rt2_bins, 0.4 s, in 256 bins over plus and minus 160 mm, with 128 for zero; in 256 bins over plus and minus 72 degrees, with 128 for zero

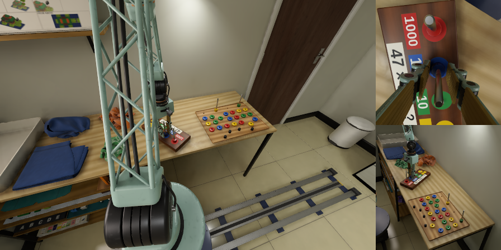R -95 -501 66, 0 1 -100, 94 33 0, 35. Base. Head -108 44. Camera -45 132 727, -22 -69 -69, -95 31 0

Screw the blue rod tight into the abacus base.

0 128 128 128 128 128 191 204 128 128 128 128 128
